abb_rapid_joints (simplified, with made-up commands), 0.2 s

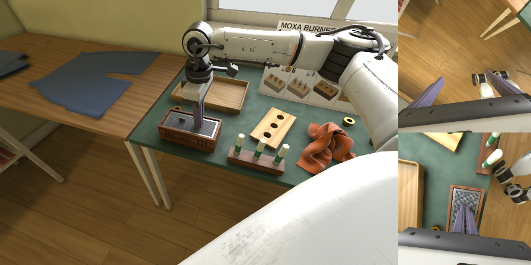R joints 87 46 -88 94 -92 91 6, 496 -245 880, 0 0 -100, -66 75 0, 3. L joints 107 64 -87 112 104 -104 50, 399 300 1013, 0 0 -100, 0 -100 0, 128. Torso joints 321. Base. Head -30 48. Camera 138 -40 1289, 58 -34 -74, -50 -87 0
T_ROB_R: MoveAbsJ [87.5,46.3,-87.8,93.6,-91.6,90.6,5.6], v10, fine, tool0;
T_ROB_R: g_MoveTo 3.0;
T_ROB_L: MoveAbsJ [107.1,63.5,-86.6,111.6,104.3,-104.4,50.2], v10, fine, tool0;
T_ROB_L: g_MoveTo 128.0;
Set_torso [321.2];
Set_base [0.0,0.0,0.0];
Set_head [-30.1,48.0];

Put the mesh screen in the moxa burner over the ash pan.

T_ROB_R: MoveAbsJ [85.5,46.3,-88.4,93.6,-93.1,88.5,5.6], v100, fine, tool0;
T_ROB_R: g_MoveTo 0.2;
Set_base [0.2,0.1,0.0];
